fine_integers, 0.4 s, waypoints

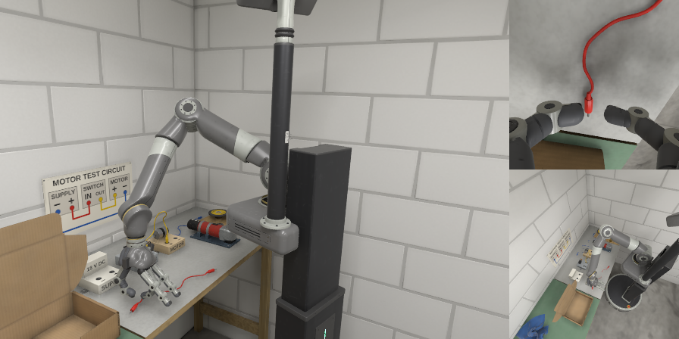R 296 415 901, -10 6 -99, -86 -51 5, 22, tips 0 -24 158, 30 125 157, 0 22 160, -30 125 157. Base. Camera -651 848 1561, 69 -69 -22, -71 -71 3
29567,41482,90143,-27191,15544,1803,2223,0,-2381,15793,3034,12491,15667,0,2172,16002,-3034,12507,15663,0,0,0

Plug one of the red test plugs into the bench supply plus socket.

29915,41675,86247,-27280,15196,1866,2201,0,-2437,15805,3034,12481,15678,0,2193,16015,-3034,12565,15614,0,0,1
